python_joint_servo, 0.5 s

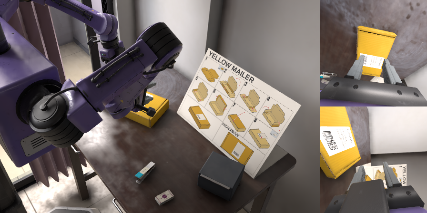R joints 113 8 31 123 -23 85 -148, 502 -41 164, 88 28 -37, 36 11 93, 50. L joints 104 45 61 108 -65 -69 5, 486 143 158, 6 -17 -98, 95 30 1, 50. Torso joints 776. Base. Camera -109 -792 957, 49 56 -67, 75 -66 0
right.servo_j([1.973, 0.132, 0.536, 2.154, -0.396, 1.491, -2.581])
right.gripper.move(0.050)
left.servo_j([1.814, 0.788, 1.066, 1.882, -1.130, -1.211, 0.091])
left.gripper.move(0.050)
torso.move(0.776)
base.move(0.000, 0.000, 0.000)

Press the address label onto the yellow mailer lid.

right.servo_j([1.975, 0.131, 0.535, 2.156, -0.397, 1.497, -2.582])
left.servo_j([1.846, 0.847, 1.052, 1.918, -1.109, -1.238, 0.069])
